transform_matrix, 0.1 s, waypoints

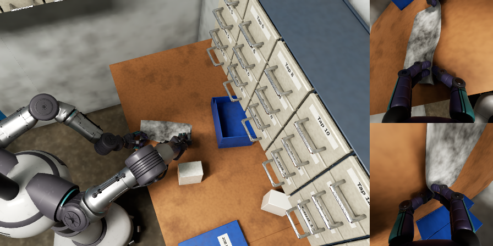R 416 -325 882, 56 3 -83, 69 53 48, 0, tips 0 -4 94, 8 5 96, -8 5 96. L 355 -187 882, 64 -46 -62, -77 -35 -53, 1, tips 0 6 94, 8 -6 96, -8 -7 96. Camera -27 -482 1983, 42 15 -90, 42 -91 4
right matrix: -0.458 0.694 0.555 0.416 0.845 0.534 0.030 -0.325 -0.276 0.483 -0.831 0.882; gripper: 0.000; thumb: 0.000 -0.004 0.094; index: 0.008 0.005 0.096; middle: -0.008 0.005 0.096
left matrix: -0.030 -0.770 0.637 0.355 -0.815 -0.350 -0.461 -0.187 0.578 -0.533 -0.617 0.882; gripper: 0.001; thumb: 0.000 0.006 0.094; index: 0.008 -0.006 0.096; middle: -0.008 -0.007 0.096

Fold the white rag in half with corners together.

right matrix: -0.463 0.700 0.543 0.406 0.843 0.537 0.027 -0.330 -0.273 0.471 -0.839 0.879; gripper: 0.037; thumb: 0.000 -0.026 0.096; index: 0.008 0.024 0.097; middle: -0.008 0.025 0.097
left matrix: -0.030 -0.771 0.636 0.344 -0.815 -0.349 -0.462 -0.191 0.579 -0.532 -0.618 0.879; gripper: 0.036; thumb: 0.000 0.024 0.096; index: 0.008 -0.024 0.097; middle: -0.008 -0.024 0.097
